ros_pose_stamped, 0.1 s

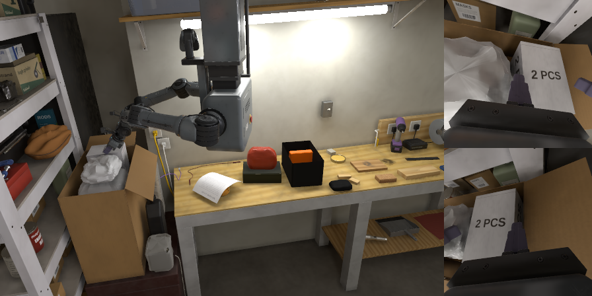R 800 -226 368, 54 47 -70, 50 -85 -18, 0. L 737 -57 368, 72 0 -70, 17 -97 18, 0. Base. Camera -310 1355 1124, 23 -87 -43, -97 -22 -6
right_pose: {position: {x: 0.7995, y: -0.2256, z: 0.3678}, orientation: {x: -0.898, y: -0.212, z: -0.343, w: 0.179}}
right_gripper: {position: 0.0000}
left_pose: {position: {x: 0.7368, y: -0.0572, z: 0.3683}, orientation: {x: 0.914, y: 0.117, z: 0.386, w: 0.050}}
left_gripper: {position: 0.0000}
base: {forward: 0.0000, left: 0.0000, turn_left: 0.000}

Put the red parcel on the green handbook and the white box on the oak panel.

right_pose: {position: {x: 0.8086, y: -0.2240, z: 0.3498}, orientation: {x: -0.898, y: -0.211, z: -0.344, w: 0.177}}
right_gripper: {position: 0.0001}
left_pose: {position: {x: 0.7462, y: -0.0566, z: 0.3502}, orientation: {x: 0.913, y: 0.116, z: 0.387, w: 0.051}}
left_gripper: {position: 0.0002}
base: {forward: -0.0002, left: 0.0001, turn_left: 0.000}
